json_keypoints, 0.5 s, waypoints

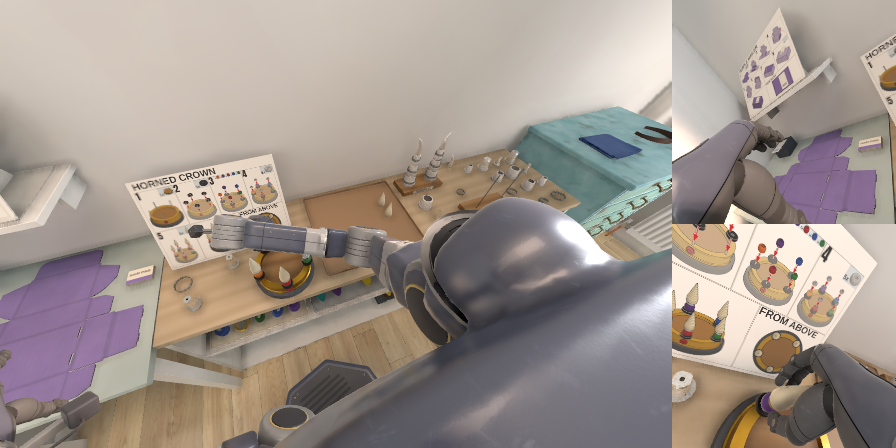R 550 -90 111, 0 0 -100, 79 -61 0, 30, tips 14 23 124, 23 69 125, 5 67 125, -10 42 56, -22 41 51. L 400 330 263, 54 17 -83, -79 -24 -56, 96, tips 15 12 123, 21 -106 124, 4 -106 125, -13 -107 122, -28 -104 102. Base. Head -37 52. Camera 94 -45 697, 50 -37 -78, -60 -80 0
{"right": {"points": [549.0, -90.4, 230.9, 529.8, -75.0, 110.8, 569.2, -105.3, 110.9], "thumb": [14.0, 23.1, 124.1], "index": [23.4, 68.8, 125.3], "middle": [5.4, 66.6, 125.2], "ring": [-9.8, 42.0, 56.2], "little": [-21.7, 41.5, 51.0]}, "left": {"points": [335.6, 309.6, 362.5, 354.6, 315.7, 230.7, 446.1, 343.7, 296.2], "thumb": [15.0, 12.0, 123.1], "index": [21.1, -105.7, 124.2], "middle": [4.0, -106.2, 125.3], "ring": [-12.5, -106.9, 121.5], "little": [-28.1, -104.4, 102.2]}, "base": [0.0, 0.0, 0.000], "head": [-0.642, 0.901]}

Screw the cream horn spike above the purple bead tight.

{"right": {"points": [549.7, -91.2, 230.8, 524.7, -85.8, 110.8, 574.7, -96.1, 110.8], "thumb": [14.9, 23.1, 124.1], "index": [23.3, 69.2, 125.3], "middle": [5.4, 68.9, 125.6], "ring": [-9.8, 41.0, 60.2], "little": [-21.7, 40.5, 54.0]}, "left": {"points": [335.6, 309.4, 362.5, 354.5, 315.6, 230.7, 446.0, 343.5, 296.2]}, "base": [0.0, -0.1, -0.001]}
